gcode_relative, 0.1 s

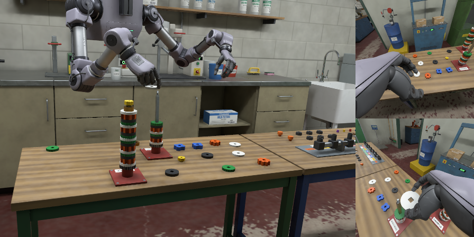R 495 -217 304, -4 45 -89, 100 -1 -5, 34, tips 16 12 125, 23 77 126, 5 44 67, -12 41 59, -27 39 54. L 482 317 322, -18 -42 -89, -95 31 5, 45, tips 15 -17 124, 23 -77 125, 5 -77 125, -11 -40 66, -27 -38 59. Base. Camera 1377 -1170 493, -60 77 -24, 78 62 6

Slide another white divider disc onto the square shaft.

T1 G91 G1 X-0.6 Y8.1 Z-0.6 A0.0 B0.0 C0.0 S18.8
